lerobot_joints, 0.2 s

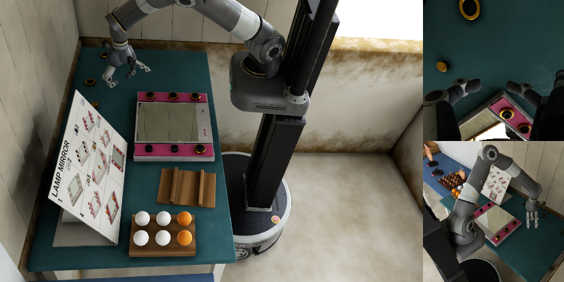R joints -27 49 -45 104 33 53 73, 606 -69 908, 3 -1 -100, -64 -77 -1, 48, tips 0 -36 158, 30 124 157, 0 35 160, -30 125 157. Torso joints 812. Base. Camera 332 1178 1923, -8 -68 -73, -99 0 11
{"j1.pos": -26.8, "j2.pos": 48.8, "j3.pos": -44.7, "j4.pos": 104.2, "j5.pos": 33.3, "j6.pos": 53.3, "j7.pos": 73.1, "grip.pos": 32, "thumb_x.pos": 0.0, "thumb_y.pos": -36.4, "thumb_z.pos": 158.0, "index_x.pos": 30.3, "index_y.pos": 124.3, "index_z.pos": 157.2, "middle_x.pos": 0.0, "middle_y.pos": 34.9, "middle_z.pos": 160.3, "ring_x.pos": -30.3, "ring_y.pos": 124.6, "ring_z.pos": 157.0, "t1.pos": 812.3, "forward.pos": 0.0, "left.pos": 0.0, "turn_left.pos": 0.0}

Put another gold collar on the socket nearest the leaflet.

{"j1.pos": -22.9, "j2.pos": 53.5, "j3.pos": -44.2, "j4.pos": 94.5, "j5.pos": 32.6, "j6.pos": 57.1, "j7.pos": 74.9, "grip.pos": 32, "thumb_x.pos": 0.0, "thumb_y.pos": -36.7, "thumb_z.pos": 158.2, "index_x.pos": 30.3, "index_y.pos": 125.6, "index_z.pos": 156.7, "middle_x.pos": 0.0, "middle_y.pos": 35.0, "middle_z.pos": 160.2, "ring_x.pos": -30.3, "ring_y.pos": 124.7, "ring_z.pos": 157.0, "t1.pos": 812.3, "forward.pos": 0.0, "left.pos": 0.0, "turn_left.pos": 0.0}
